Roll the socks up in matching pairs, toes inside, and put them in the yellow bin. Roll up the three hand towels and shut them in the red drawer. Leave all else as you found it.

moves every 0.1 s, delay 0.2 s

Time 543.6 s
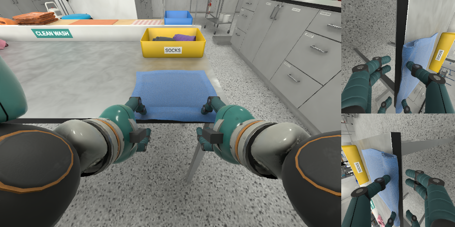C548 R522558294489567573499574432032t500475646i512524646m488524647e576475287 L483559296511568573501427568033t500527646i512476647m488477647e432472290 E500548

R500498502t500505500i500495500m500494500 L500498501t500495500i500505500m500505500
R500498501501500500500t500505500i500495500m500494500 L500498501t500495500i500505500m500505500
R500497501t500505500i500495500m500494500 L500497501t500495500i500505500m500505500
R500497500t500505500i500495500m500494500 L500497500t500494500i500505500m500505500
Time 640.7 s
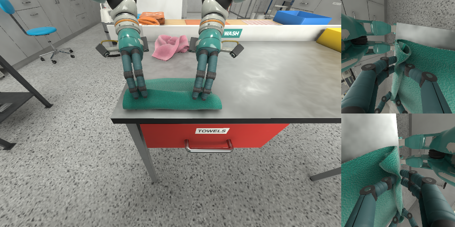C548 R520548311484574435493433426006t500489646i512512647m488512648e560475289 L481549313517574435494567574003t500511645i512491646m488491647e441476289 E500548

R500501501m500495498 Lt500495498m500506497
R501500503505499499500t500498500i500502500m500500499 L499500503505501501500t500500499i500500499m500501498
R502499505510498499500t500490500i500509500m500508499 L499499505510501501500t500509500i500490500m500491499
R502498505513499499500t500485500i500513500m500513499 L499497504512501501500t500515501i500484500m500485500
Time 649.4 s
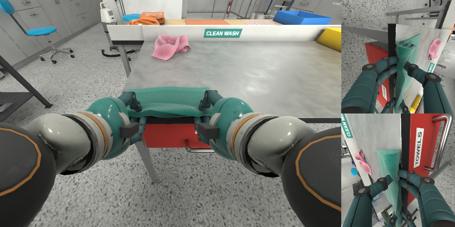C548 R520554295490564576500576436009t500481645i512507645m488507645e568469290 L481554296511564576500423564007t500518645i512493646m488493646e431469290 E500548

R500490505484500499500 L500491504483500500500
R500491505482500500500 L500490505482500500500
R500492506482500500500i500496499 L500492505482500500500
R500493507482500500500 L500493506482500500500m500505498
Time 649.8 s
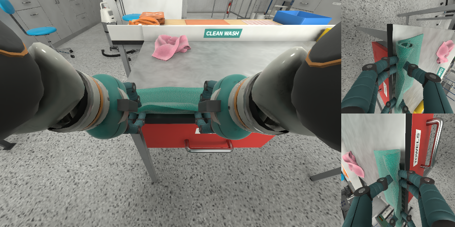C548 R520550296490576564500564423009t500481645i512507646m488507646e573457289 L481551298511577563500436577007t500517645i512493646m488493646e426458289 E500548

R501494506481500500500 L500494506482500500500
R501495506481500500500e501469493 L500494506481500500500
R501495506481500500500 L500495506481500500500i500505498
R501496506481500500500 L500496507482500500500
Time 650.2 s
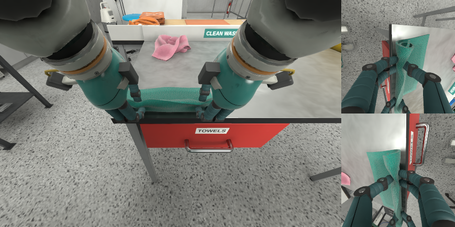C548 R520548298490592538500538407009t500482644i512508646m488508646e579444287 L481548300510592538500462593007t500517645i512493646m488493646e421445287 E500548

R500497507481500500500 L500497507482500500500
R500497507482501500500t500505499 L500496508482499499500e504495500
R500497507482501500500 L500497508482498499500e498506502
R501498506481501500500 L501498508482499499500e493518504
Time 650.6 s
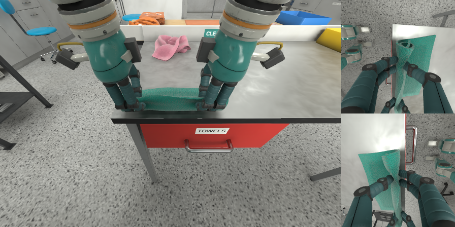C548 R520546301490599512499512401009t500482644i512508646m488508646e576434285 L481546302510599512500488599007t500517645i512493646m488493646e423436285 E500548

R501498506481501501500t500505499i500495498m500495498 L500498507482499500500e494524504
R500499506481501501500 L500499507481499500500e498526505
R500500507481501500500 L500499508481499499500e503527505
R500502507481501500500i500494498 L500501508482499499500e508528506
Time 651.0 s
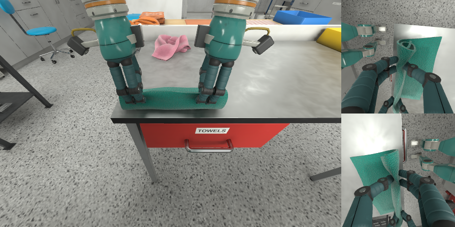C548 R520545304489598485497485401008t500483644i512508647m488508646e579441286 L481545305511598485497515599007t500517645i512493646m488493646e422442286 E500548

R500500509482502501500t500505499m500494498 L500501510483499499500e512527506
R501502508482502501500 L500503509482499499500e517531506
R501504509482502501500 L500504510482498499500e522533505
R500503511484502501500t500505498i500493497m500493497 L500503513484498499500
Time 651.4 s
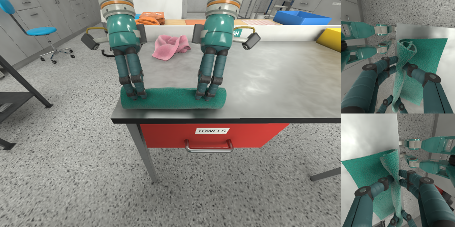C548 R520545307488592462496461408008t500483644i512508647m488509647e577453288 L481545308512592462496538592007t500516645i512493646m488493646e425453289 E500548

R500505511485502501500 L500506512485498499500
R500505510489502501500 L499506511489498500500
R501505507493502501500t500505499 L499505508493498500500
R501502504496501500500 L500502504497499500500
